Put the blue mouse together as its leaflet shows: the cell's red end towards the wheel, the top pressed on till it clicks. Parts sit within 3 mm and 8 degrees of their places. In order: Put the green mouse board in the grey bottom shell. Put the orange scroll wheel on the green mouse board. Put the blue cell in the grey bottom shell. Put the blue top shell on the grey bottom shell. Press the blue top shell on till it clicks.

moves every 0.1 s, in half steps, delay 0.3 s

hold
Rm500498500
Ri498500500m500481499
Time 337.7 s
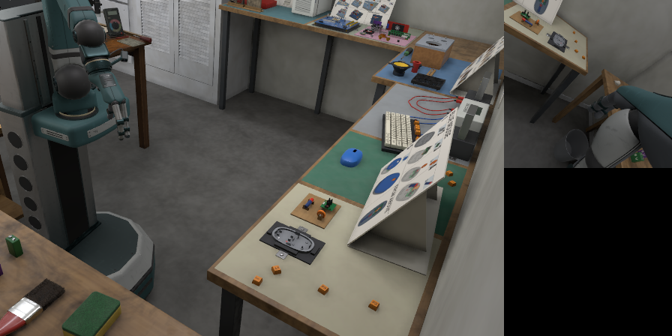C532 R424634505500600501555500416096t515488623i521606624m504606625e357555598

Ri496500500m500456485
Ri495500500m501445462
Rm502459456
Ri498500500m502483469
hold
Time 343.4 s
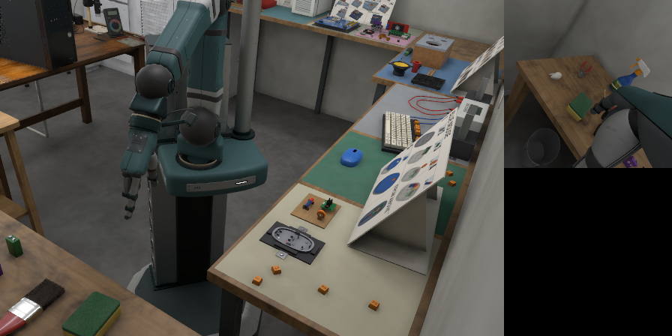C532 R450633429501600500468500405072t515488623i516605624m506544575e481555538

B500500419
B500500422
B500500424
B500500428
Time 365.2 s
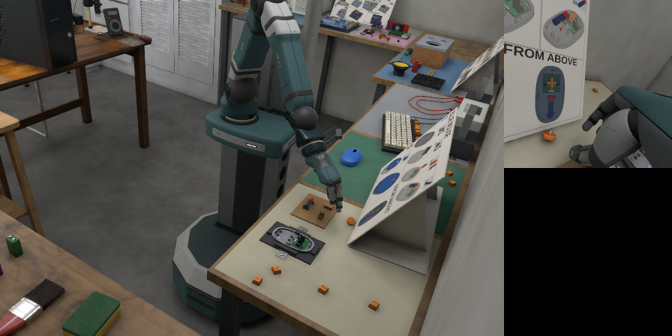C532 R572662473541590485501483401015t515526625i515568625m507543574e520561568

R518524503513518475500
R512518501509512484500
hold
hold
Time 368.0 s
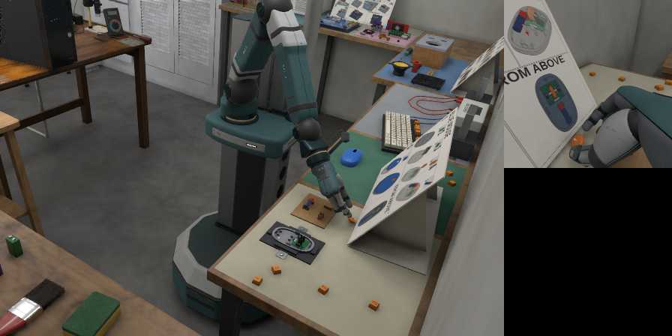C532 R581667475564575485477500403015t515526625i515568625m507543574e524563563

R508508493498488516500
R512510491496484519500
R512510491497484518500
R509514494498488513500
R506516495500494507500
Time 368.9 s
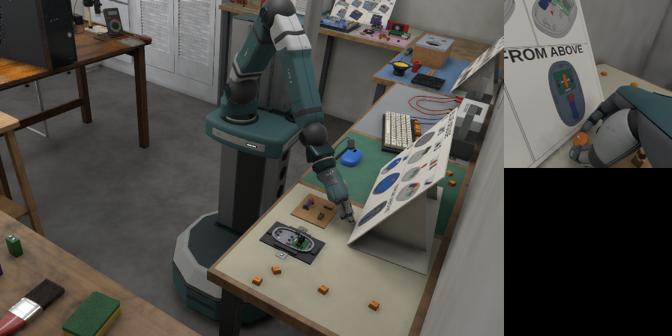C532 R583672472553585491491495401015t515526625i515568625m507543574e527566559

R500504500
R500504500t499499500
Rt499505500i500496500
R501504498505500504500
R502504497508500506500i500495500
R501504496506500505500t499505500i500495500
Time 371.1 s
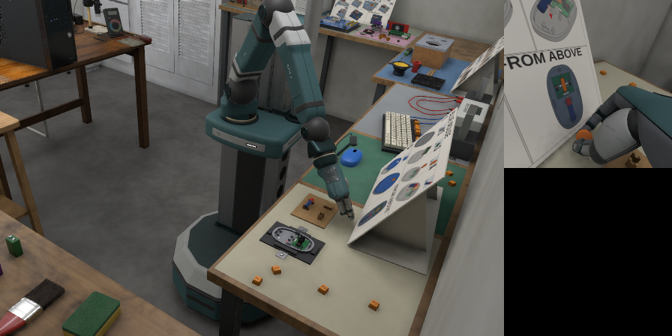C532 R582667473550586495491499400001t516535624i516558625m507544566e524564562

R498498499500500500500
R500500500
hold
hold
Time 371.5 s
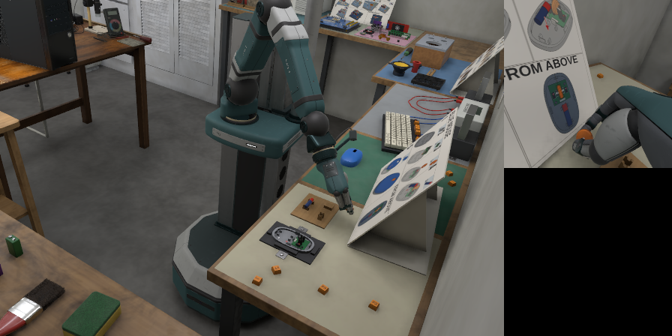C532 R581665473550586494490499401001t516535624i516559625m507544567e524563563

hold
R490512503500502500500
R484524505
R484526505500502500500
R489522504
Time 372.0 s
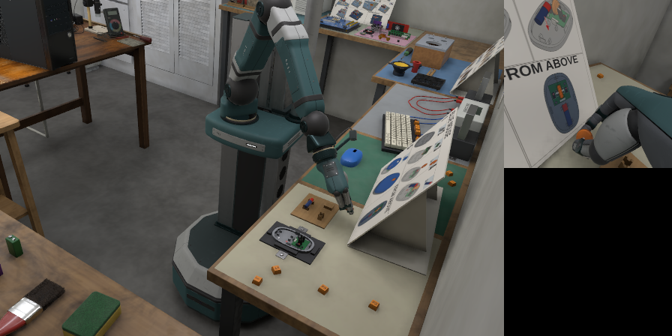C532 R581665473550586494490499401001t516535624i516559625m507544567e524563563

R493518502
R496514502
R497512500
R500510500
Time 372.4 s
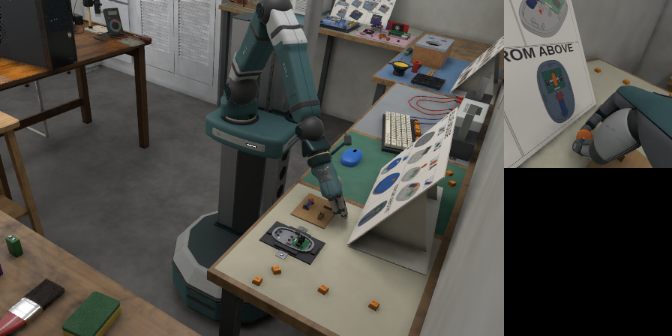C532 R578670474550586494489499401001t516535624i516559625m507544567e524564561

R500506500
hold
hold
Rt501501500i500499500
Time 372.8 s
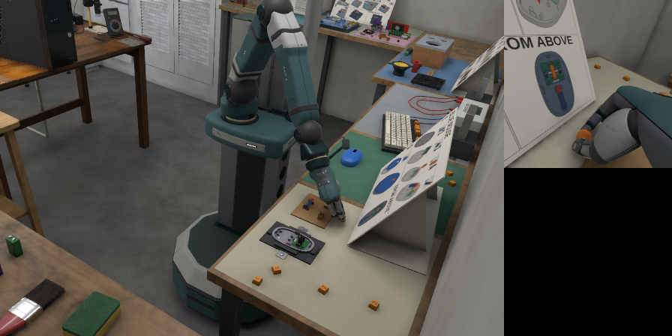C532 R578673474550587494489499401001t516535624i516559625m507544567e525565560

Rt499500500i500499500
Rt500498500i500502500
Rt500496500i500504500
Rt500489500i500511500m500500502
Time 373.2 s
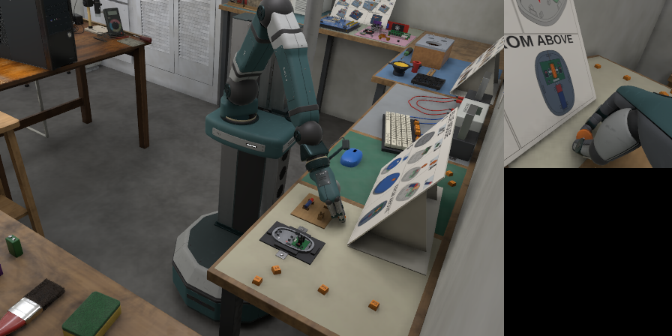C532 R578673474550587494489499401002t516535624i516559625m507544567e524565560

Rt500489500m500499503
Ri499507500m500499504
Rm499500504
Rm499501503
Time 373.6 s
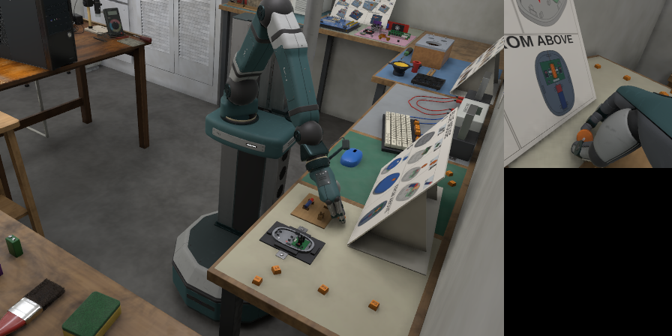C532 R578673474550587494489499401012t516528624i516566625m507544569e524565560

Ri500501500
R500496500m500500501
R500490497m500500501
R500486497
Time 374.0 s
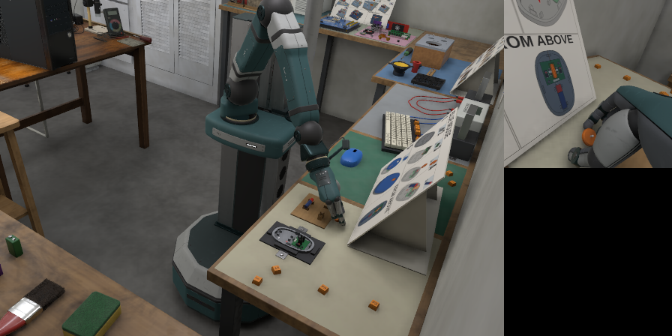C532 R578673474550587494489499401020t516522624i515571625m506543573e524565560

R497484500
R495482504500502500500
R491482508
R487486510
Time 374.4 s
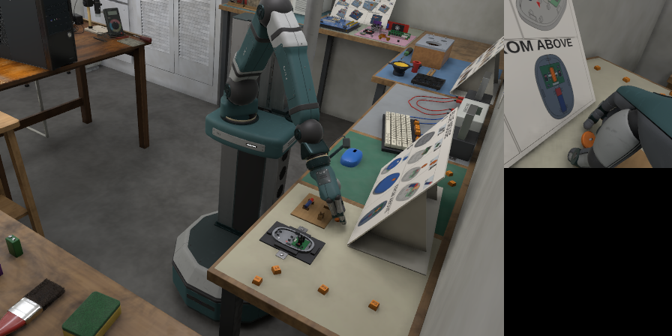C532 R578670474550587494489499401020t516522624i515572625m506543574e524564562

R486492512
R490496510
R495498506
hold
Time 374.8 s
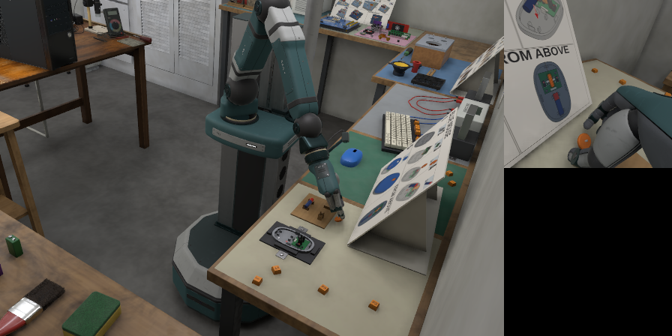C532 R575667475550587493488499401021t516522624i515572625m506543574e522562565

hold
R496504499513508500500
R491508498523514499500
R493512500517510500500
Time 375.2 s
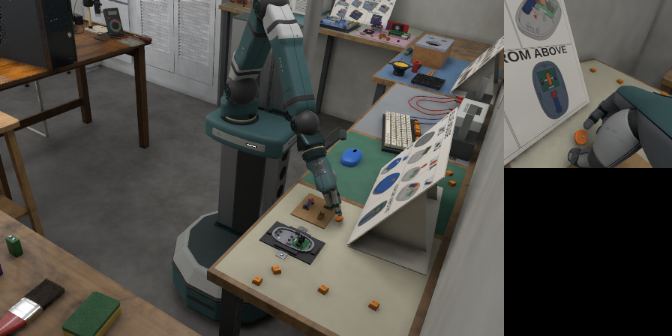C532 R575667477550587493488499401021t516522624i515572625m506543574e521562566

R499512502
R500508503
R500502503
R501500506500500500500
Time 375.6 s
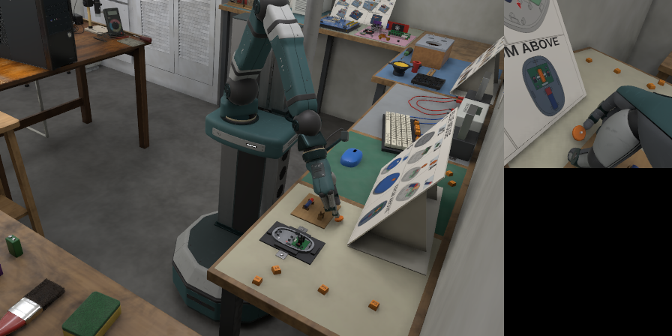C532 R573669477550587500481511402021t516522624i515572625m506543574e522562564

R500500507
R498500509500498500500
R500500510
R504500511500498500500
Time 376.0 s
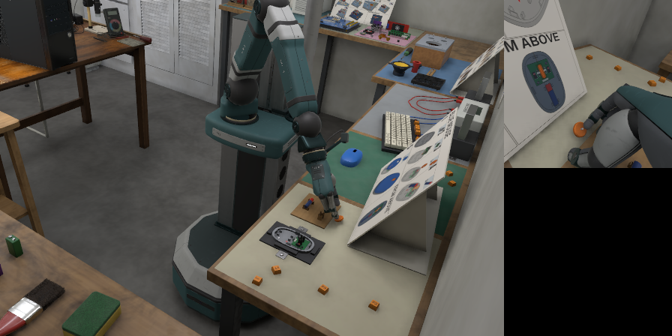C532 R574670478550587500481511402021t516522624i515572625m506543574e522562565

R506500509
R507500510500498500500
R508500509500498500500
R511498506500498500500
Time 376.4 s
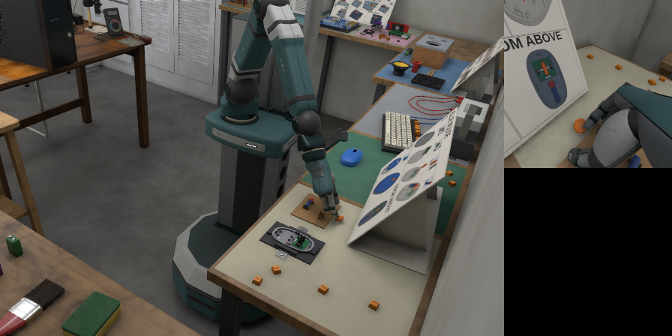C532 R574670480550587500483511402021t516522624i515572625m506543574e522562566

R510498503500498500500
R510500503500498500500
R509500502500498500500
R508500499
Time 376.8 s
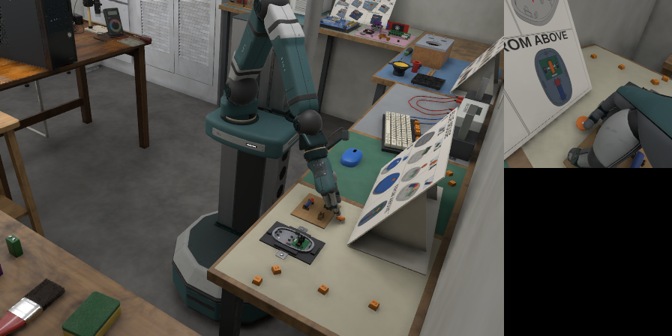C532 R576669481550587501484511402021t516522624i515572625m506543574e522562566

R508500499500498500500
R507500498
R507500498
R504500498
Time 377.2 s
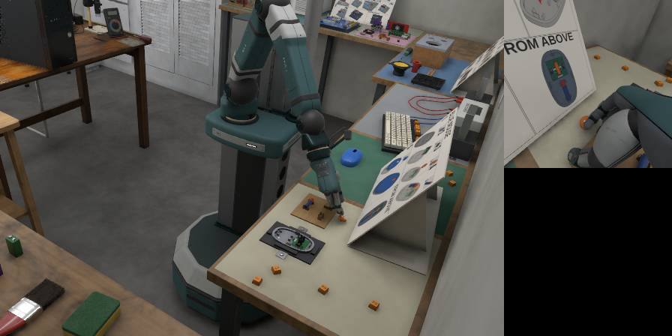C532 R578670481550587502485511402021t516522624i515572625m506543574e523562566

R504500498
R502498497
hold
R501500498
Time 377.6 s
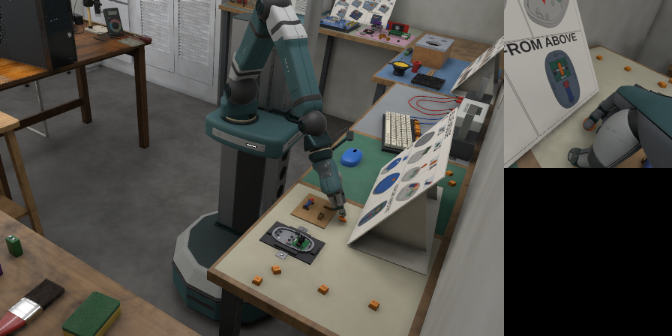C532 R579670481550587502486511402021t516522624i515572625m506543574e523562565

hold
R502496501
R499490502
R494484498499498502500
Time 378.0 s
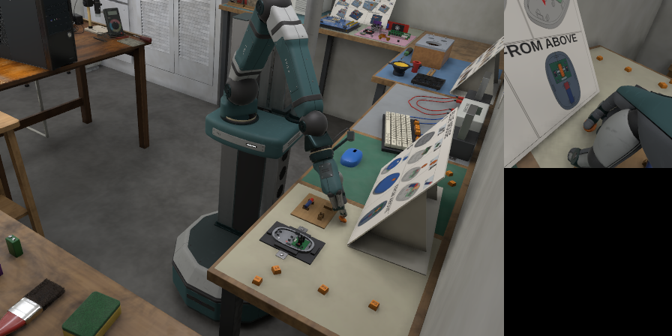C532 R580670480550587502486511402021t516522624i515572625m506543574e523563565

R489482492496498502500
R482488484495498504500
R479498482496498505500
R482504481496500505500
